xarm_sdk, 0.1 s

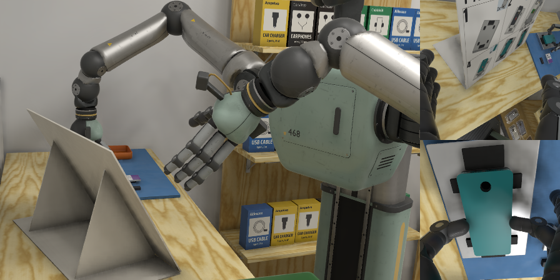R 372 -619 41, -1 0 -100, -92 39 1, 45, tips 0 -33 130, 23 78 145, 0 30 131, -23 78 145. L 524 28 269, 26 -74 -63, -67 -60 43, 126, tips 0 76 145, 23 -74 147, 0 -74 147, -23 -74 147. Base. Camera 1088 706 493, -65 -72 -23, -75 66 5
right.set_servo_cartesian([372.1, -619.0, 40.5, 179.6, 0.0, -113.2])
right.set_gripper_position(304)
right.move_thumb(0.0, -33.1, 129.6)
right.move_index(23.0, 77.5, 144.8)
right.move_middle(0.0, 29.6, 130.8)
right.move_ring(-23.0, 77.9, 144.6)
left.set_servo_cartesian([523.6, 27.7, 268.8, 145.5, -40.6, -24.2])
left.set_gripper_position(850)
left.move_thumb(0.0, 75.8, 144.9)
left.move_index(23.0, -74.1, 146.5)
left.move_middle(0.0, -74.1, 146.5)
left.move_ring(-23.0, -74.1, 146.5)
base.move(0.0, 0.0, 0.0)

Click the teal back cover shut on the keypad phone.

right.set_servo_cartesian([372.7, -618.5, 39.3, 179.6, 0.1, -113.2])
right.set_gripper_position(202)
right.move_thumb(0.0, -26.6, 127.4)
right.move_index(23.0, 77.6, 144.7)
right.move_middle(0.0, 19.1, 127.1)
right.move_ring(-23.0, 77.6, 144.7)
left.set_servo_cartesian([523.4, 27.6, 268.9, 145.5, -40.6, -24.2])
base.move(0.0, -0.1, 0.0)
